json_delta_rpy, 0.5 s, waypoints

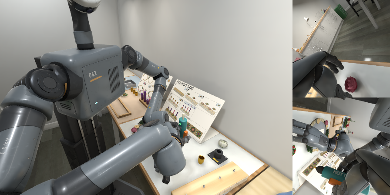R 446 25 284, 46 80 -40, -87 50 0, 33, tips 17 19 124, 26 69 125, 6 68 126, -13 41 61. L 367 32 60, 20 2 -98, -24 97 -3, 64, tips 16 -6 124, 27 -87 125, 6 -87 125, -13 -40 66. Base. Camera 514 -427 680, -39 79 -47, 90 43 -1

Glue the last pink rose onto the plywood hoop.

{"right": {"position": {"x": 0.4, "y": -0.4, "z": 0.1}, "grip": 0.19, "thumb": {"thumb_x": 0.4, "thumb_y": 9.8, "thumb_z": -1.1}, "index": {"index_x": -0.1, "index_y": -5.9, "index_z": -1.3}, "middle": {"middle_x": 0.0, "middle_y": -4.3, "middle_z": -1.4}, "ring": {"ring_x": -0.1, "ring_y": -0.1, "ring_z": 0.1}}, "left": {"position": {"x": 0.8, "y": 3.0, "z": -34.0}, "rotation": {"roll": 0.0, "pitch": 0.1, "yaw": -0.4}, "thumb": {"thumb_x": 0.1, "thumb_y": 0.3, "thumb_z": 0.0}, "index": {"index_x": -0.3, "index_y": -0.2, "index_z": 0.0}, "middle": {"middle_x": 0.0, "middle_y": -0.2, "middle_z": 0.0}, "ring": {"ring_x": -0.2, "ring_y": -0.2, "ring_z": -0.4}}}
